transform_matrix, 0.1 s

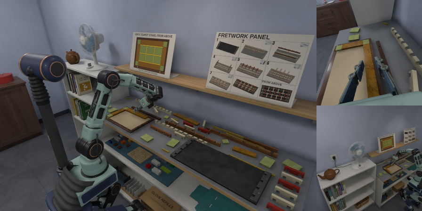R 519 178 51, 1 76 -65, 100 4 5, 40. Base. Camera -298 -830 694, 64 63 -43, 68 -73 -4
matrix: -0.065 0.998 0.006 0.519 0.652 0.038 0.757 0.178 0.755 0.053 -0.654 0.051; gripper: 0.040
base: 0.000 0.000 0.000

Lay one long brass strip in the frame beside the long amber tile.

matrix: -0.236 0.971 0.022 0.529 0.722 0.160 0.674 0.143 0.651 0.175 -0.739 0.066; gripper: 0.026
